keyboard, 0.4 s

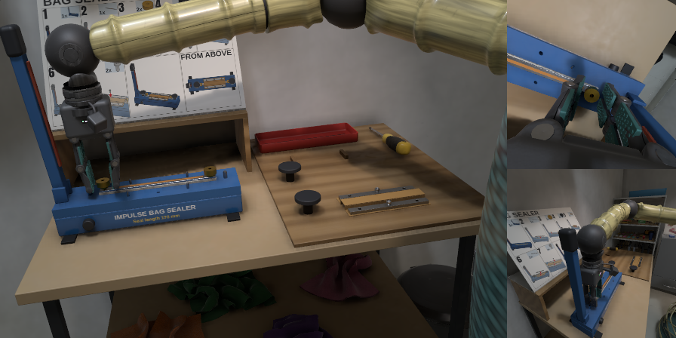R -306 342 801, 0 100 1, -97 1 -24, 33. Base. Camera 435, -3 40 92, 100 7 0

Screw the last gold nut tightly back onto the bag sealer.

> q11 x33
